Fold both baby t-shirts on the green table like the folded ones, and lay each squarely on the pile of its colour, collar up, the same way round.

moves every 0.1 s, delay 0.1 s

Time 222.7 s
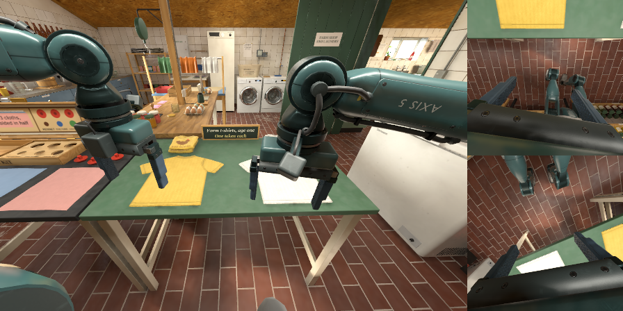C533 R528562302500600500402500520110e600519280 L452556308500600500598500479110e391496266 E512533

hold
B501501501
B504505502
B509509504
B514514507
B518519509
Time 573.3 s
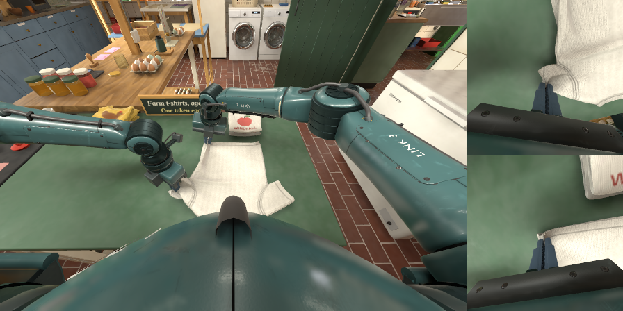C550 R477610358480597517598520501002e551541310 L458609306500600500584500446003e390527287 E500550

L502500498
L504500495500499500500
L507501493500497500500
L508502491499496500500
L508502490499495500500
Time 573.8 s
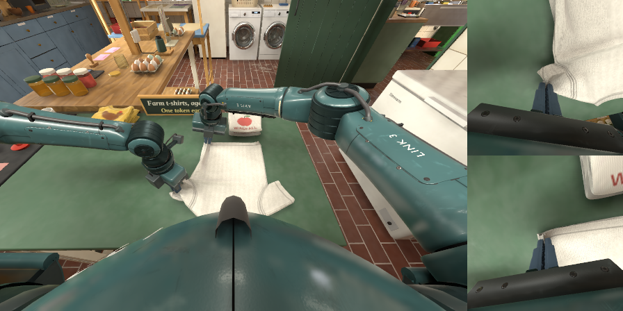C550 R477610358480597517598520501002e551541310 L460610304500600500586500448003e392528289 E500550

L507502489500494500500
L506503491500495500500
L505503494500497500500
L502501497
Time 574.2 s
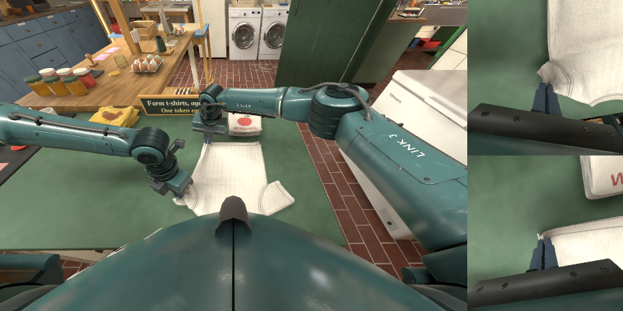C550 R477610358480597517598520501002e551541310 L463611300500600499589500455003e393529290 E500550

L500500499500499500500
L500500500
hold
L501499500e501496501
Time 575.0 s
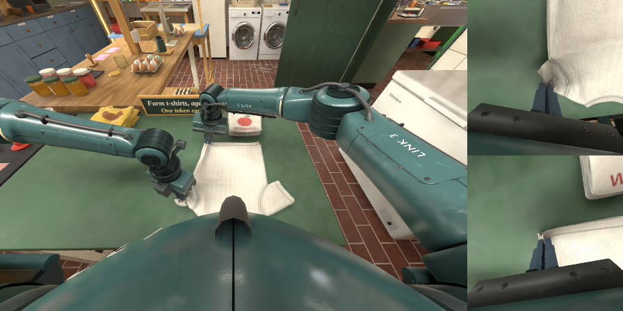C550 R478610358478596517598522502002e553541310 L465609299498600499592501461003e397527293 E500550

R504497500498500504500 L517489501498487504500
R505498500499499504500 L518490501498487504500
R506498500499499505500 L517492500498487505500
R506498500498499506500 L516493501499487505500
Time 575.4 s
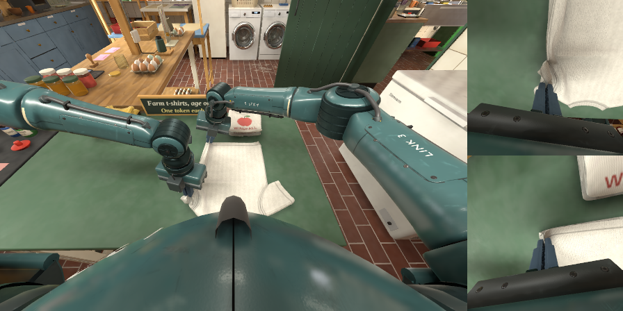C550 R480609358473595514596527502002e558542310 L472605299492600495598507479003e407525300 E500550

R506499500498500507500 L516494501499487505500
R506499500498500507500 L516494501499487505500
R507499500498499506500 L516495500499488505500
R507499500498499506500 L516497500499488506500e527496510
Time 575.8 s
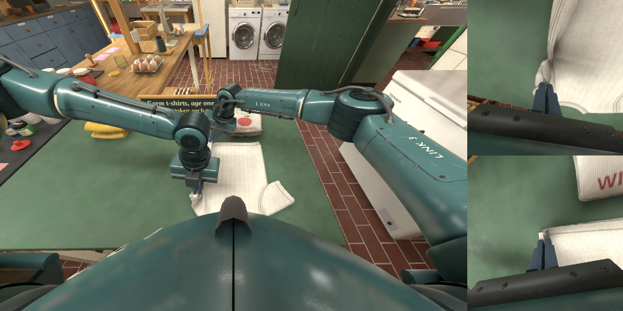C550 R483608358463592511593537502002e565544310 L479602300485599492599514498003e417524304 E500550

R507500500498499506500 L516499501500487506500e526496509
R507501500497499506500 L515501501500487506500e526499508
R507502500497499506500 L514503501500488506500
R508501501498499506500 L514504501500488506500
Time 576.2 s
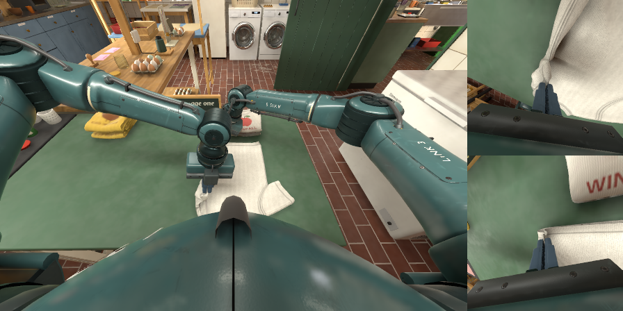C550 R485609358455589507589545502002e570547309 L485602300478597488596523516003e428523308 E500550

R508502500498499506500 L514505501501488506500
R507502500498500505500 L513506500501488506500
R507503500499500505500 L513506500500488506500
R507504500500500505500 L513506500500488507500
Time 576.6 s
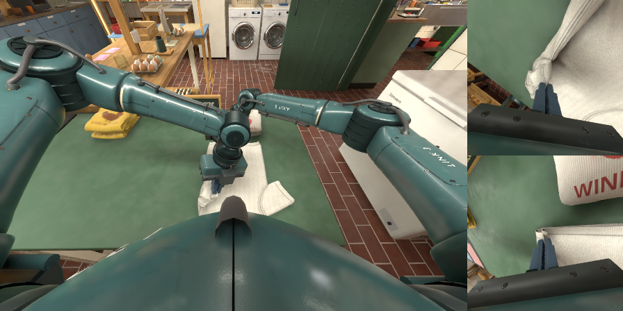C550 R489610358448585505586552501002e575551307 L491605300472595484589532533003e437525310 E500550

R508504500500500504500 L514507501501488507500
R508505500500500504500 L513508501501489507500
R506504500500500503500 L510507500501491506500
R504503500500500502500 L507504500501493505500
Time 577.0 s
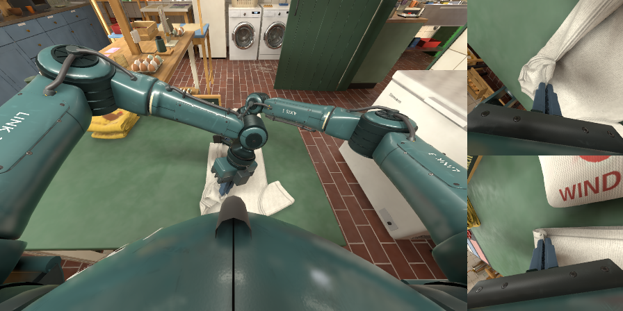C550 R492612358443582505582557501002e579554306 L497608301465592480578540547003e447528311 E500550

L503502500
R500500500500500501500
hold
hold
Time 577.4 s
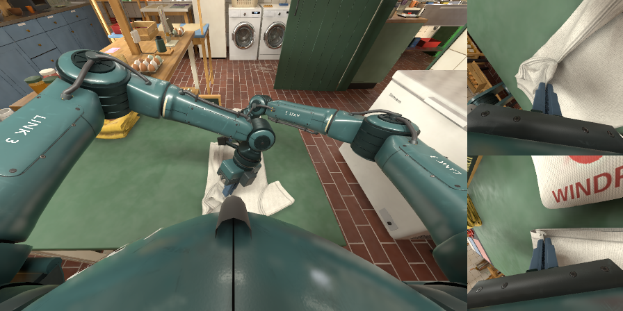C550 R493612358441581505581559501002e580554305 L498609300463591479575542551003e449529311 E500550

hold
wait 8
R502501500 L503502501499499501500
R503502500500500501500 L506503501499499502500
R504502500 L507504501499500502500
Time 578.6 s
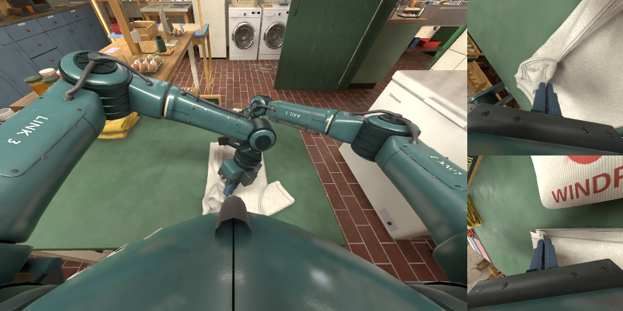C550 R493612358441581505581559501002e581555305 L499609301462590478574544551003e451530311 E500550

R504502500500500501514 L507504501499500502513
R504501500
L502501500
R502500500 L502500500
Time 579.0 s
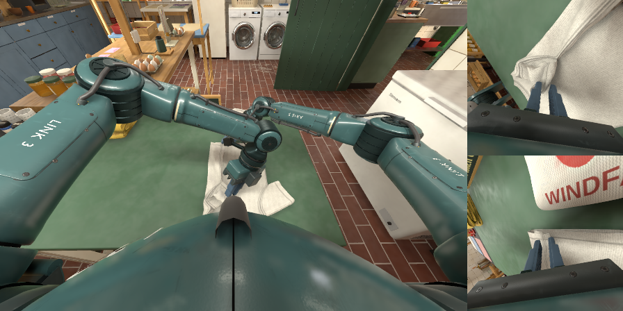C550 R495613358440580505580560501016e582555305 L501610301461589477573546551016e453531310 E500550

L502500500
hold
L501500500
hold
hold
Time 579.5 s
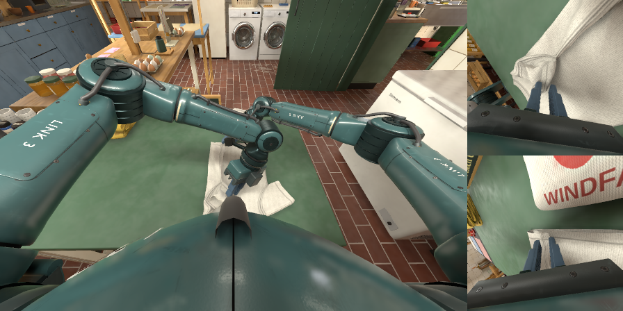C550 R495613358440580505580560501016e582555305 L502610301461589477573545551016e454531310 E500550

R504497499 L502496501
R507493499 L505491502
R513488500 L510487503500500499500
R517486500500500498503 L514486504501500498504e508489498
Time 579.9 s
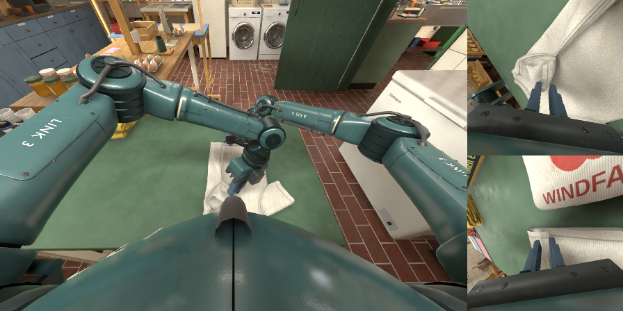C550 R498610358440580505580560501016e585554304 L504607302461589477574545551016e455530310 E500550

R520486501500500494500 L518486504503500495500e507488498
R520487500500500491500 L521487503505500493500
R520488501501500490500 L522489503505500492500
R520490501501500491500 L524490503504500492500
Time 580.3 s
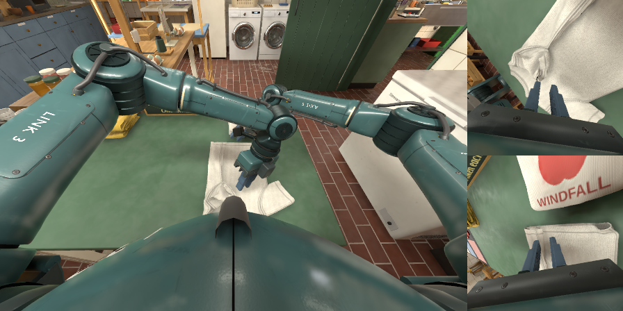C550 R507604358450586505586550501019e589547304 L512601303469594482577535553020e458526309 E500550

R520492501500500491500e505483500 L525492503504500492500
R520494501500500491500 L526495503505500492500
R519497501501501490500 L525498503505501491500
R518500500501501490500 L525500502506501490500
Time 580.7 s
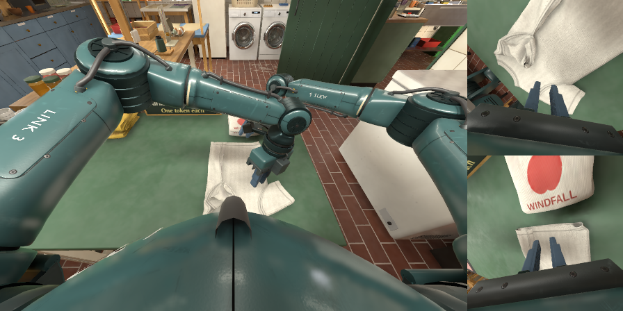C550 R515601359462592507592538501019e591541304 L523599304481597488581522554020e461525309 E500550

R518501500501501490500 L524501502506501489500
R517501500501501489500 L525502502506501489500
R517503500502500489500 L526503502506501489500
R515504500502500490505 L525505501506501489504
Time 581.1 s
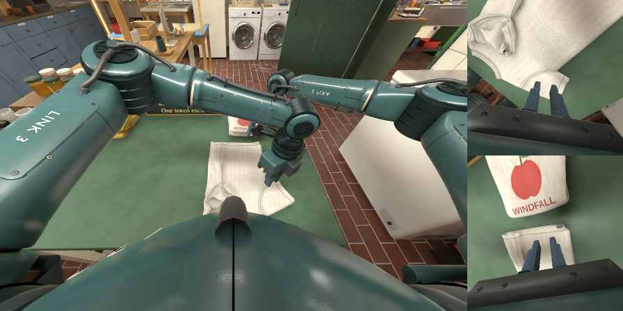C550 R523602359477597509597523501019e591537304 L534600305497600497584504554020e463526308 E500550

R513505500501501492500 L520505501504501491500e505500499
R509503500501501494500 L515504501503501494500e504500499
R505502500500500496500 L508502501
hold
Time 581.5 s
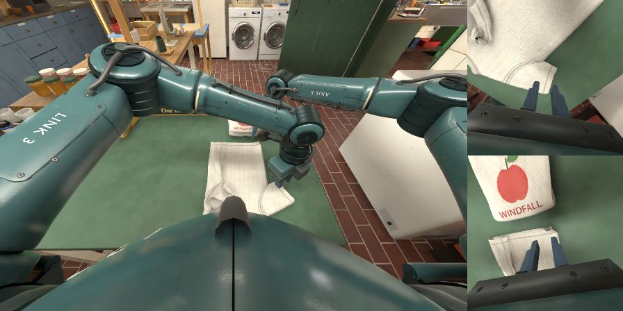C550 R527603359486598510599514501024e591536304 L541601305506600502584494553024e465526308 E500550

hold
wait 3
R500503499500500499500 L501504500
R501507498500500497500 L503509499500501501500
R502513498499500494500 L505514498499501502500
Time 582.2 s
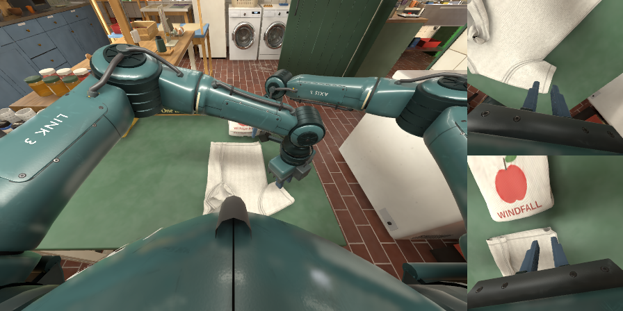C550 R527604359487599510599513501024e590536305 L541603305506600502584494553024e466527308 E500550

R503516498498500493500 L505517497499501503500
R503518498498500493500 L504520498499501503500
R502517498498501494500 L503520498499502503500
R501515498498500496500 L501516499499502502500
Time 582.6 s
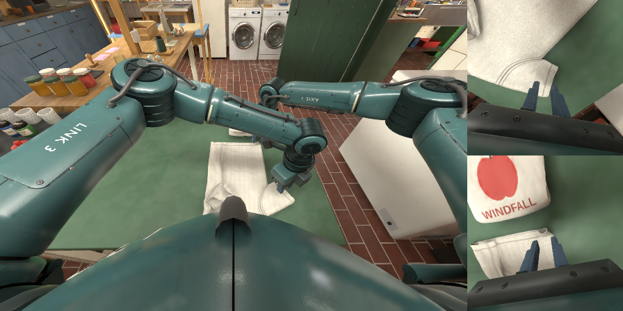C550 R528611358497600508600503500024e585538306 L543610304502600500586498552024e471533307 E500550

R501511499498500498500 L500512500
R500506500499500499500 L500506500500501501500
R500502500
L500500500500500500500
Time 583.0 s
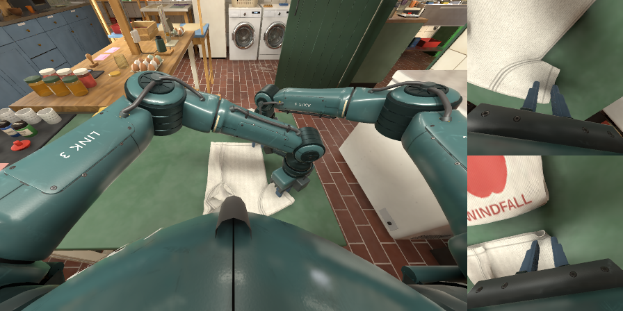C550 R528615357500600505600500500024e584540307 L543614304500600500587500550024e472535306 E500550

L500500500
hold
R499503500 L500502500
R498505500 L500505500
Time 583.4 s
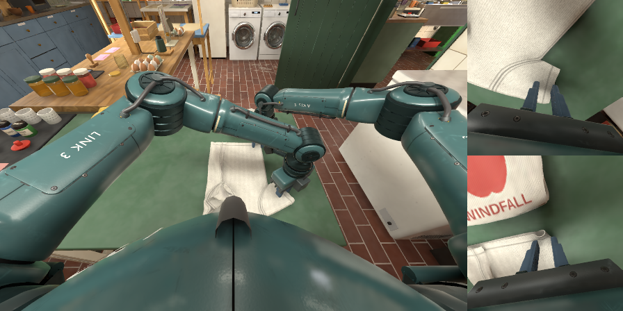C550 R528615357500600505600500500024e583540307 L543615304500600500587500550024e472535306 E500550

R498506500 L500505500
R499504500 L500504500
R500504500 L500503500
R500504500 L500504500
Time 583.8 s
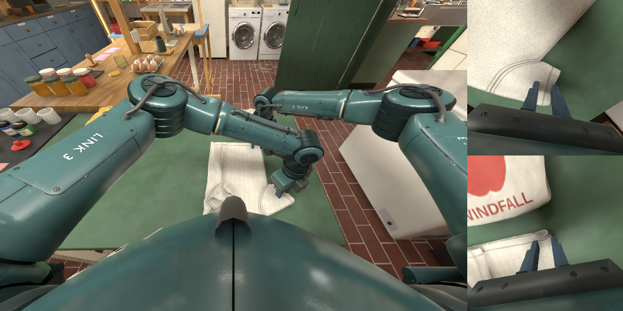C550 R528617357500600506600500500024e583541307 L543616304500600500587500550024e472536306 E500550

L500504500
hold
R500504500
R500504500500500500495 L500503500500500500495
R499504500 L499503500
R499504500500500500495 L498503499500500500490
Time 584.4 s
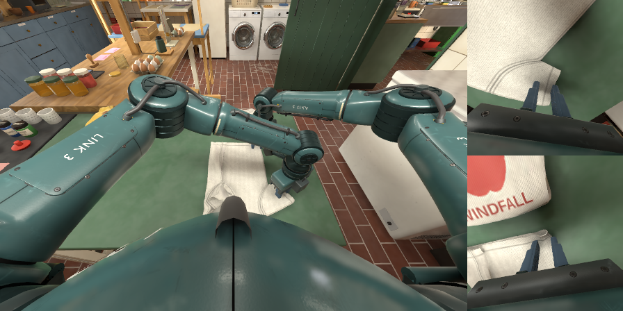C550 R527617357500600506600500500020e583541307 L543616304500600500587500550024e472536307 E500550

R499504500 L498503499500500500490
R499504500499500499496 L498503499499500501490
R499504500 L497503499499500501500
R499504500500500500497 L497504499500500500490
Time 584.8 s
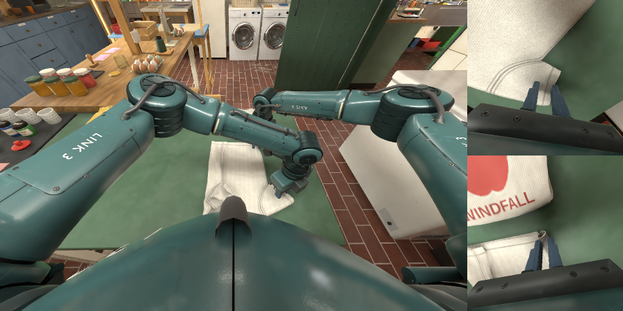C550 R527617357500600505600500500011e582541307 L543616304500600500587500550017e471536307 E500550

R498504500 L498504499500500500494
R499504500500500500497 L498503499
R498504500 L498503499499500501497
L497503499
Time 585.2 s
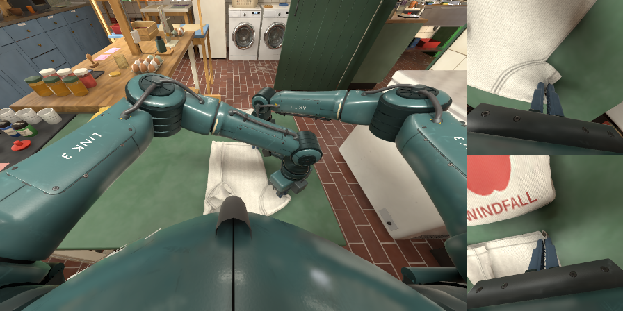C550 R526617357500600506600500500003e582541308 L542616303500600500587500550004e471536307 E500550

R499504500
L498503500500500500500
hold
R499504499 L498504500500500500490
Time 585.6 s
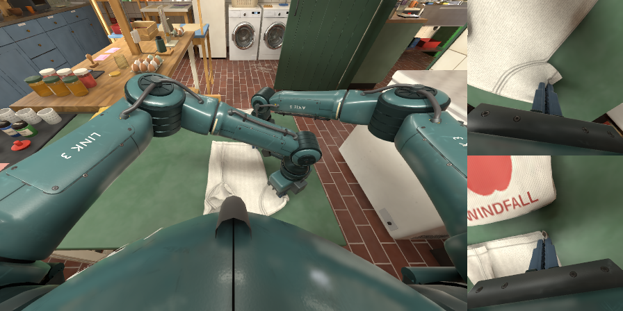C550 R526617358500600506600500500003e581541308 L542616303500600500587500550004e471536307 E500550

hold
L498503500
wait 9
L499504500
hold
L499503500
hold
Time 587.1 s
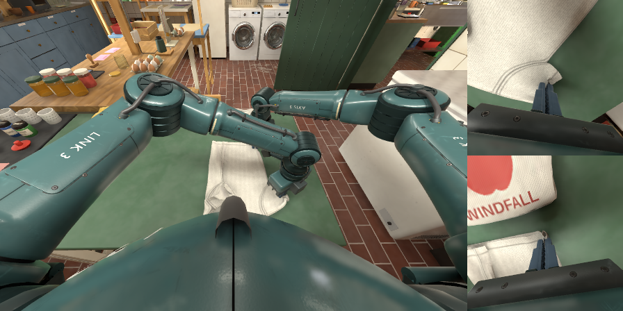C550 R526617358500600506600500500003e581541308 L542616303501600500587499550003e470536307 E500550

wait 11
L499504500
hold
L499503500
hold
hold
hold
hold
hold
hold
hold
hold
hold
hold
L499504500
hold
R500505500 L499503500
hold
R500504500
hold
hold
hold
hold
hold
R499501499500500499500 L498499500499501500500
R499498499 L496494500499502499500
R498494500501500499500 L494487500499503498500
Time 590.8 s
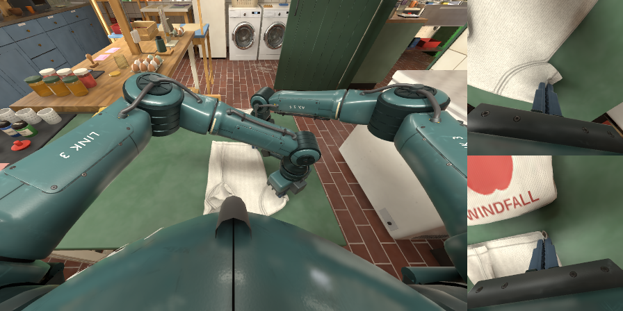C550 R525616357501600505600499500003e581540307 L541615303501600500587499549003e469535307 E500550

R498490500501500498500 L491481499498504498500
R497490500502500496500 L489481499498507497500
R496492500502501494500 L487483500498510496500
R495494500502501494500 L485484500498510495500
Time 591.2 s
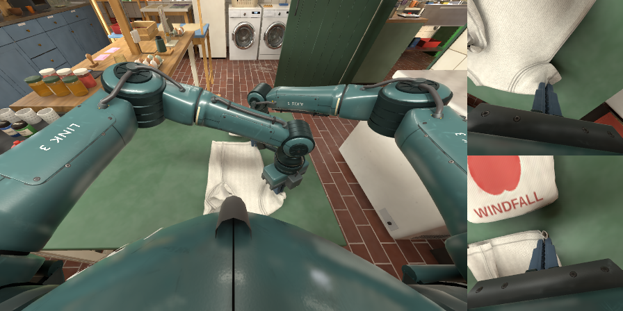C550 R524613357506599508600494500003e579538308 L536607303506600497592496540003e461532309 E500550

R494494500502500494500 L484485500499510496500
R494495500502500494500 L483487499499510496500
R494496500502500494500 L482489499498510496500
R495497500501500494500 L481491500498511495500e470497501
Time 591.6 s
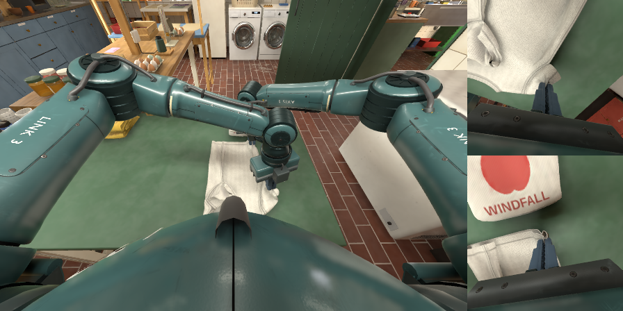C550 R522610357515598511599485499003e573536309 L529601303512599494596490526003e449530311 E500550

R495497500501500493500 L481492500499512494500e471498500
R494497500501501493500 L481493499500512494500e471500499
R493498500501501493500 L481495499500512494500e472502497
R494500500500500493500 L481497499499513495500e472504497
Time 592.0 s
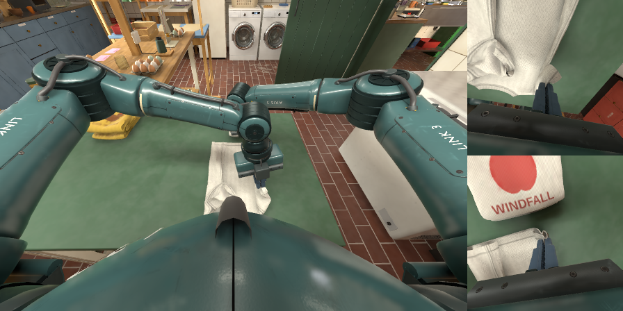C550 R519609357525596512597475498003e566535310 L521599302519598490598482509003e437530310 E500550

R494500500500500493500 L482497500499513494500e474506496
R494499500501500494500 L482499500500512494500
R494502499501500494500 L481504499500512494500
R495500501501500493500 L482503500501512494500
